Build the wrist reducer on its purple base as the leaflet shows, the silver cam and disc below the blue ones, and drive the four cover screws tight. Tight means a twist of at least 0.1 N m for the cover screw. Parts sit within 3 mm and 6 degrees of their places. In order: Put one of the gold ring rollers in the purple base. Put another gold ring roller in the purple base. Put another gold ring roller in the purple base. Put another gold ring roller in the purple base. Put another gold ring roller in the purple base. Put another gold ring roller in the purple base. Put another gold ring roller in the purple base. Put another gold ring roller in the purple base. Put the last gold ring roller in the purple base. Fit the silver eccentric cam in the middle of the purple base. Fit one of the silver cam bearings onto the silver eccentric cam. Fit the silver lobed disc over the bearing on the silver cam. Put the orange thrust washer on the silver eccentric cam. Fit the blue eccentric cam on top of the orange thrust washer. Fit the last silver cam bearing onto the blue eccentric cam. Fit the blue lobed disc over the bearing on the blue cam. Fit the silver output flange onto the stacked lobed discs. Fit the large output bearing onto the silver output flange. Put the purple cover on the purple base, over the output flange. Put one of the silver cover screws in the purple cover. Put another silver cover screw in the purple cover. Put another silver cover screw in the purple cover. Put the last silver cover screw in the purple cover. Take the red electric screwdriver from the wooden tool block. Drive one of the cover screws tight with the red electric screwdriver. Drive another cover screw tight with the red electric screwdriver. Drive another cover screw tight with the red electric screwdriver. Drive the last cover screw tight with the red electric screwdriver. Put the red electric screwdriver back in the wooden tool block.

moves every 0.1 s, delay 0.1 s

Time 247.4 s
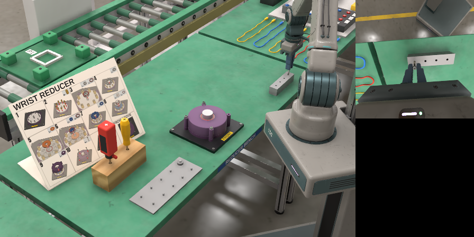C535 R614762714500600500441500419010e620640655

R497485494
R493490486
R486492473
R481491462
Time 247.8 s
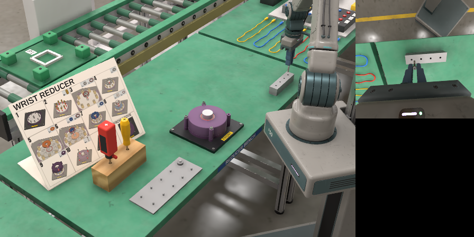C535 R613756710500600500441500419010e619635650

R476492455
R473493453
R471493453
R470493453
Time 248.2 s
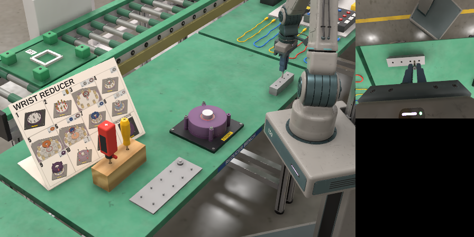C535 R603753692500600500441500419010e614627639

R468494454
R467495455
R466496456
R465496457
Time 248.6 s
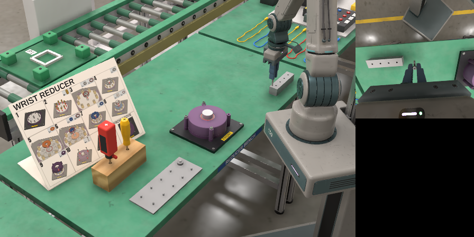C535 R589751672500600500441500419010e607620627

R463496459
R462497460
R460497461
R459498462
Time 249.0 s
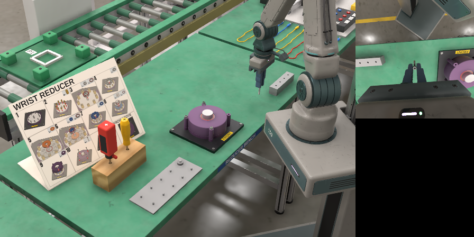C535 R574749655500600500441500419010e601617617

R458498463
R458499464e488500494
R459500467
R461502472
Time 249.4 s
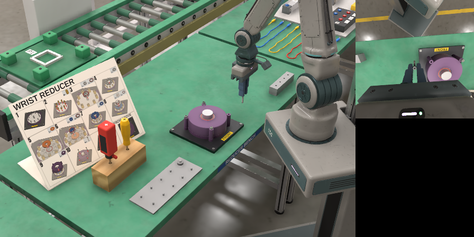C535 R557749640500600500441500419010e596616611

R470505479
R482507488
R493505495
hold
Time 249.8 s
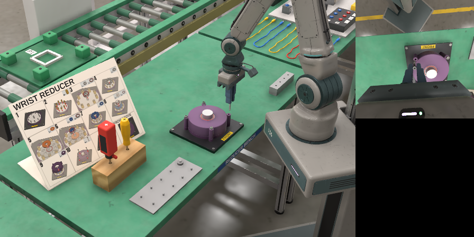C535 R546751632500600500441500419010e589618612

hold
hold
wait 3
R500502500
R500504500
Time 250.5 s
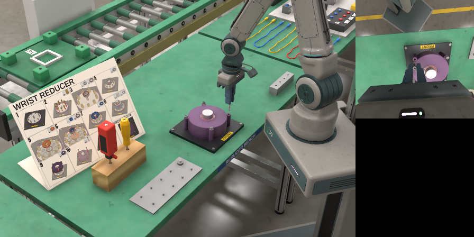C535 R546751632500600500441500419010e589618612

R499507500
R499509499
R500508499
R500506500
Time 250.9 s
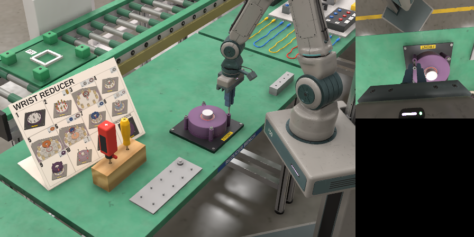C535 R546754632500600500441500419010e586619614

hold
hold
hold
hold
R500503500
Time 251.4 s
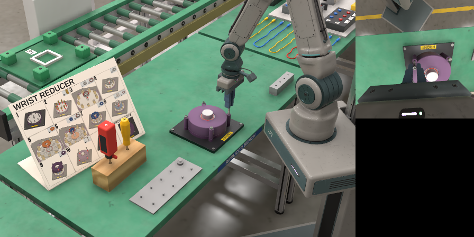C535 R546755632500600500441500419010e585620615

R500506500
R500510500
R500512500
R501514500
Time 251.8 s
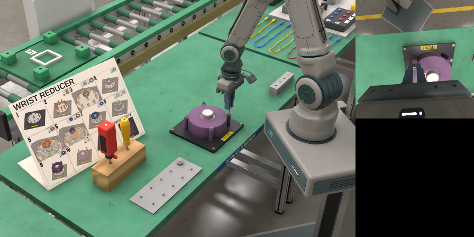C535 R546757632500600500441500419010e583621617

R500514500
R500511500
R500507501
R500504501
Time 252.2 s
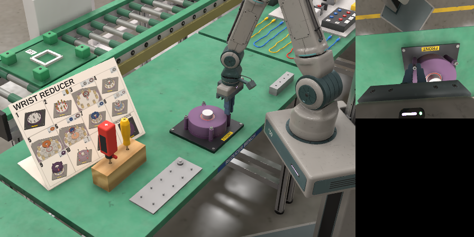C535 R546763632500600500441500419010e578624620

R500501500500500500510
hold
hold
R500500500
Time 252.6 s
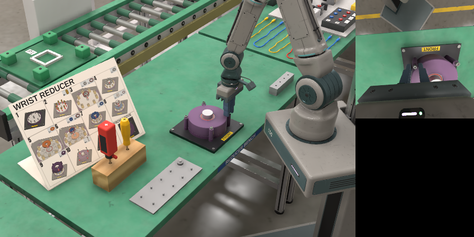C535 R546764632500600500441500419020e578624620

R500499500
R499492500
R496484499500499500540
R482479493500493500540
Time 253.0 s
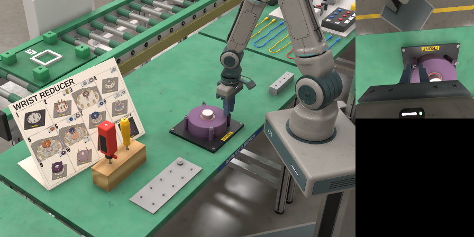C535 R545762632500600500441500419020e579623620

R466478486500486500540
R455478480500482500518
R453478478500481500500e493501494
R453479476500480500500e491503497
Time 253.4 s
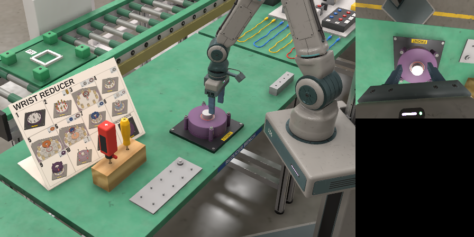C535 R531752626500600500459500409068e580621615

R453480476500480500500
R453480474500480500500
R453480474500480501500
R455481473500480501500
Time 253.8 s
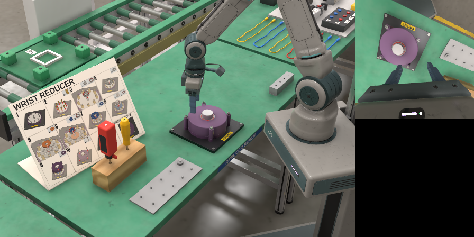C535 R512744615500600500486500401068e575623613

R455482472500481500500
R456482471500481500500
R456482470500480500500
R457482469499480500500e475515501
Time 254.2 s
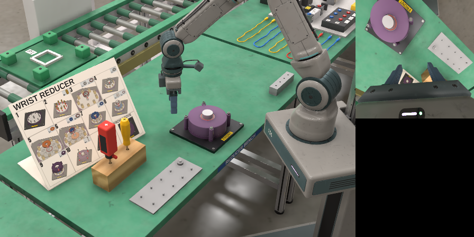C535 R494736603500600500514500401068e566627612

R458482468499480500500e473517500
R459483468500480501500e473517496
R459483466500480501500
R460483465500481501500
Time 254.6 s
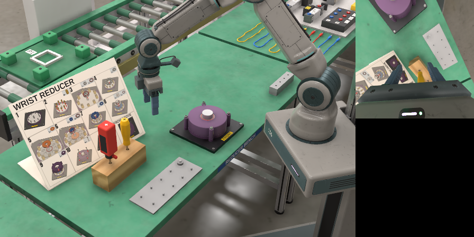C535 R476728590500600500542500409068e555633611

R460484464500481500500
R462485463500480500500
R462485462500480501500
R464486463500481501500
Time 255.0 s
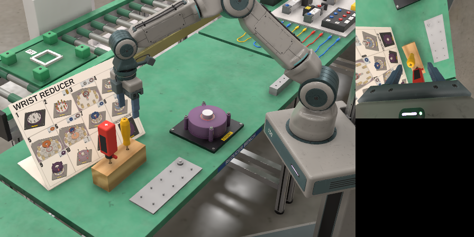C535 R460721574500600500566500425068e542643605

R467488465500483501500
R475494472500487500500
R484498482500491500500
R493500492
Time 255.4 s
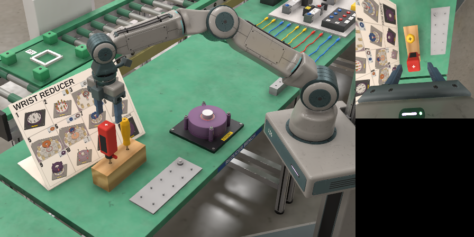C535 R448717561501600500581499441068e531655594

R498500498500499501500
hold
hold
hold
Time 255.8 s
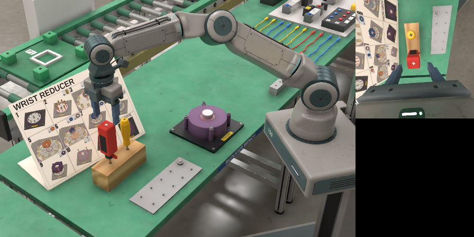C535 R447717560500600500582500443068e529658591

R499503501
R498507501
R498514501
R498520501
R499524501500501500500
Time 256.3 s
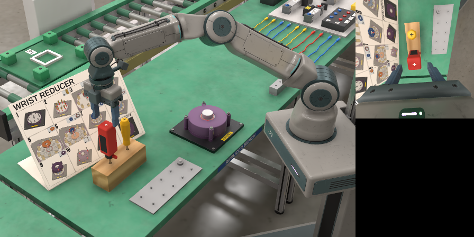C535 R446720560500600500582500443068e529659592

R500526501e496508506
R500525500e496508506
R500523500
R500517500
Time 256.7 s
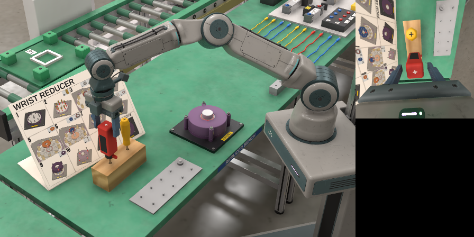C535 R446731561500600500582500443068e527662594

R501511500
R500504500
hold
R500500500500500500460
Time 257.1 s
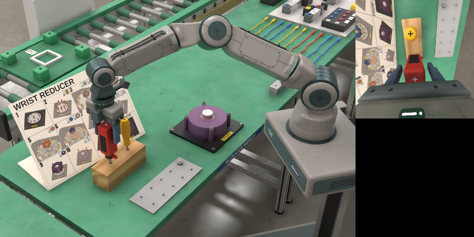C535 R446736561500600500582500443068e526663594

R500500500500500500460
R500500500500500500460
R500500500500500500490
R500500500500500500490
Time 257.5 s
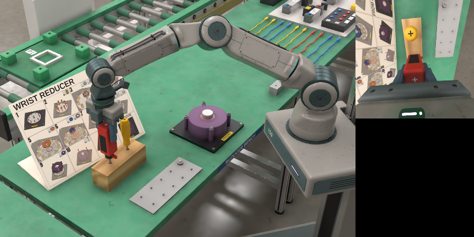C535 R446736561500600500582500443042e526663594

R500500500500500500490
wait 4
R500496500
R500492500
R500484500
R501477500
R500470500
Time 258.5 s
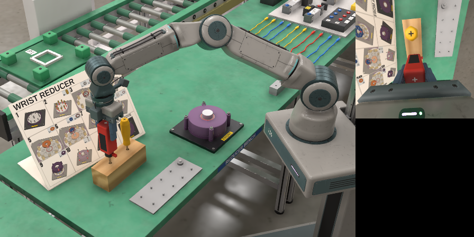C535 R446733561500600500582500443042e527662594

R500468500
R500467500
R500468500
R500470500
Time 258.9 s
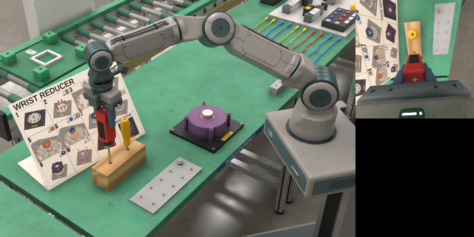C535 R446721561500600500582500443042e528659592

R500475500
R500482501
R500488500
R501494500
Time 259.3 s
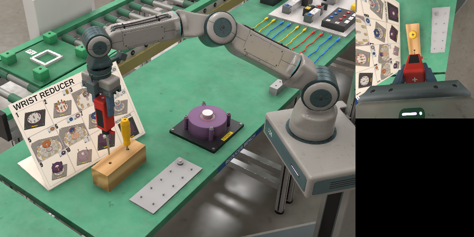C535 R446711561500600500582500443042e529658590

hold
hold
hold
R500498500
hold
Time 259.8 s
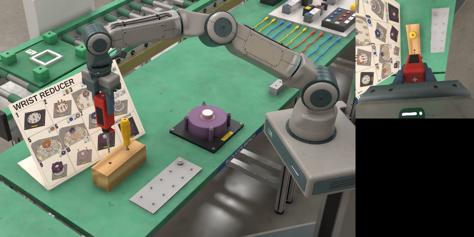C535 R446710561500600500582500443042e529658589

hold
hold
R507495501
R515491503
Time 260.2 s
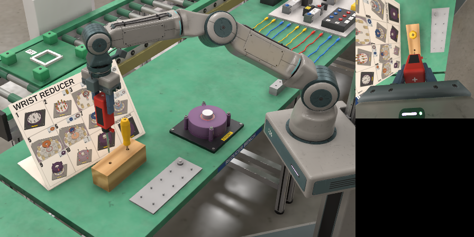C535 R446709561500600500582500443042e529658589

R530489508e524468524
R543491513
R551493518
R553495521
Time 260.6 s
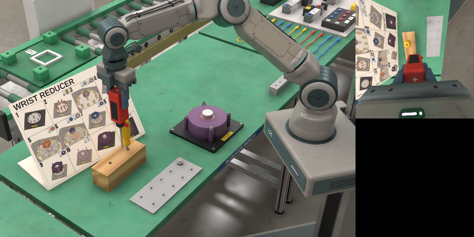C535 R460706564499600500582501443042e539646598

R552498524
R550500528
R547501534
R544501537
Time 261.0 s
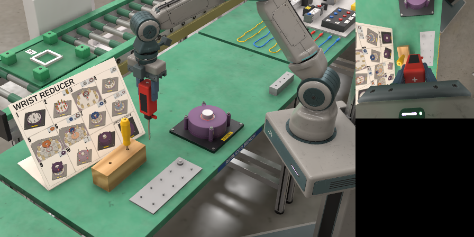C535 R480706575499600500582501443042e558630606

R539503541
R535504544e537485507
R531505548
R527506550
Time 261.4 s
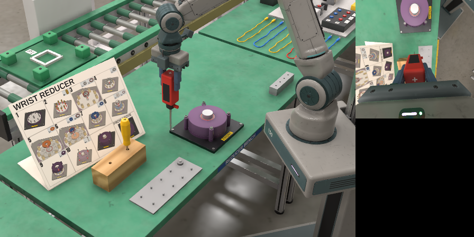C535 R496708592499600500582500443042e576621609

R523508551
R519509552
R515511551500500500500
R511513547
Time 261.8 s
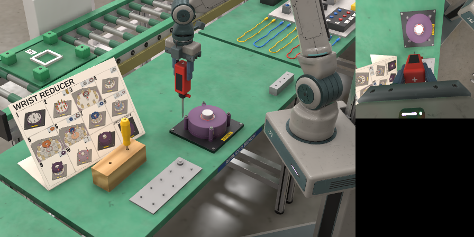C535 R505712614500600500582500443042e585618611

R506513533
R503512519
R501507507
hold
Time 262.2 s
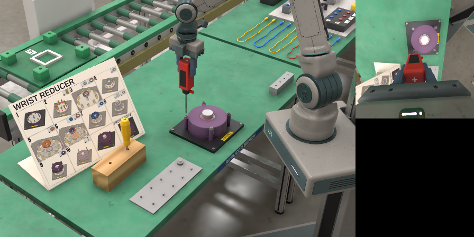C535 R507718626500600500582500443042e586620616

hold
hold
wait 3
R500502499
R500505498
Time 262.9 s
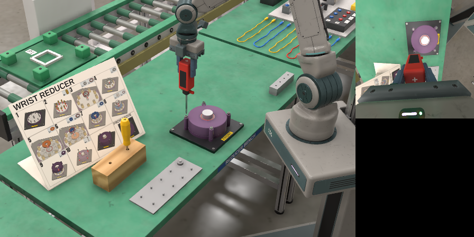C535 R507718626500600500582500443042e586620617

R500506499
R500505500
R500503500
hold
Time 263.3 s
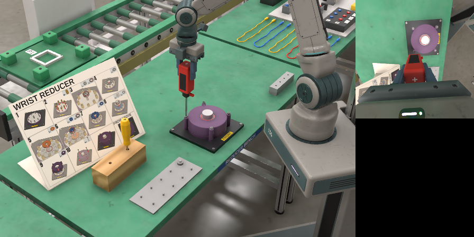C535 R507721626500600500582500443042e585621618

hold
R500504500
R500507500
hold
R500508500
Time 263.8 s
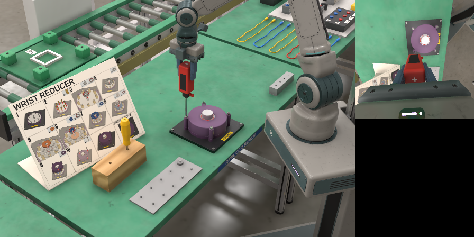C535 R507721625499600500582501443042e584621618

hold
hold
hold
R500508501
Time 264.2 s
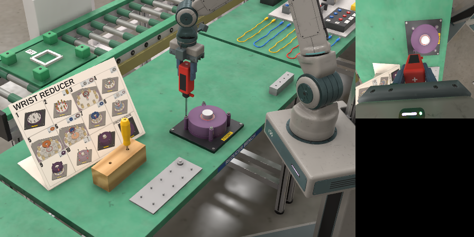C535 R507721625499600500582501443042e584621618

hold
hold
R500508500
hold
